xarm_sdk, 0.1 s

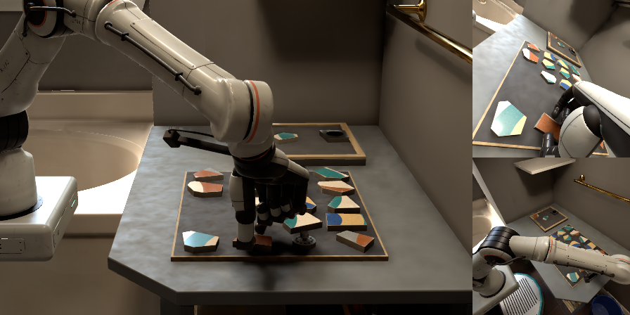R 574 -304 16, 0 -1 -100, 36 93 0, 19, tips 24 39 155, 24 95 156, 9 62 105, -14 57 93, -31 55 85. Base. Camera 520 -1418 535, 2 95 -32, 100 -2 0
arm.set_servo_cartesian([573.7, -303.9, 15.5, -179.8, 0.3, 158.8])
arm.set_gripper_position(116)
arm.move_thumb(23.9, 38.5, 154.8)
arm.move_index(24.2, 95.1, 156.3)
arm.move_middle(8.9, 61.7, 105.4)
arm.move_ring(-13.9, 57.2, 93.5)
arm.move_little(-30.5, 55.3, 84.7)
base.move(0.0, 0.0, 0.0)

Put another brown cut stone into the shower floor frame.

arm.set_servo_cartesian([573.7, -303.4, 15.5, -179.8, 0.3, 158.8])
arm.set_gripper_position(107)
arm.move_thumb(23.9, 41.0, 154.8)
arm.move_index(24.1, 92.6, 156.2)
arm.move_middle(8.7, 62.2, 105.6)
arm.move_ring(-13.9, 57.0, 93.4)
arm.move_little(-30.2, 55.6, 84.6)
base.move(-0.1, 0.2, 0.0)
